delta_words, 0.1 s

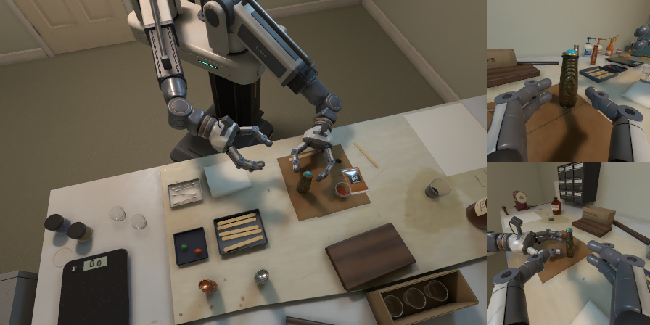R 35 592 364, 90 27 -35, -36 -1 -93, 56, tips 0 -37 146, 12 36 146, -12 36 147. L 171 670 349, -37 9 -93, -93 0 37, 51, tips 0 34 145, 12 -34 147, -12 -34 146. Camera 728, -2 87 50, 100 3 0

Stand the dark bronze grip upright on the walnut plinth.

R right 0 open 1t500500500i500500500m500501500 L left 7 down 2 near 17 tipaway 0 close 9t500494499i500505499m500505499
